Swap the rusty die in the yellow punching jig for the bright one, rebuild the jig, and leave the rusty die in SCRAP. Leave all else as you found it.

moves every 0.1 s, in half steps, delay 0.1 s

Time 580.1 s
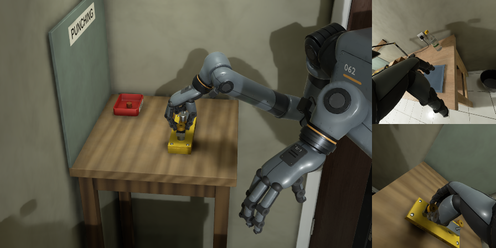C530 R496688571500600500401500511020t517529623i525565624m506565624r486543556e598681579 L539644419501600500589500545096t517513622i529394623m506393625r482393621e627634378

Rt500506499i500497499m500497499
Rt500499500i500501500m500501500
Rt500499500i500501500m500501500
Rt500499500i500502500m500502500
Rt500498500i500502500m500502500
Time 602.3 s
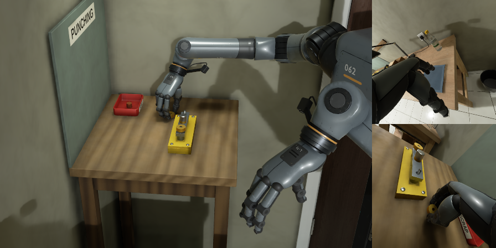C530 R486702617500600500438499422023t517526624i525566625m506566625r487540566e583642616 L539644419501600500589500545096t517513622i529394623m506393625r482393621e627634378

Rt504535485i499484494m500483492r500500497
Rt504533486r500500497
Ri499484495m500483493r500500497
Rt504530488r500500497
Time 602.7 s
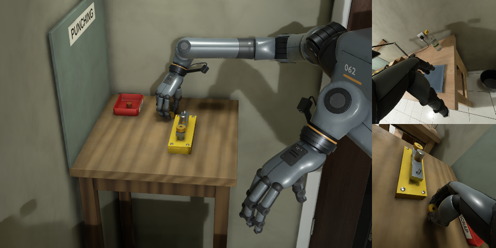C530 R486702617500600500438500422019t517530623i525565624m506565624r487540564e583642616 L539644419501600500589500545096t517513622i529394623m506393625r482393621e627634378

Rt503528489i499485495m500484493r500500497
Rt503524491i499487496m500485494r500500497
R500496500t502520493i499489497m500488495
R500476500t502518494i499490497r500501498
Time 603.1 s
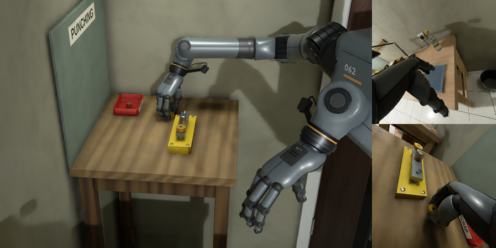C530 R486702617500600500438499422019t517530623i525565624m506565625r487540560e583642616 L539644419501600500589500545096t517513622i529394623m506393625r482393621e627634378

R500450500500498500500t502517495i499491498m500490496r500501498
R502424499502486499500t502516495
R504410492500474500500t502518495r500501499
R520420467499468498500t502521493i499490496m500488495
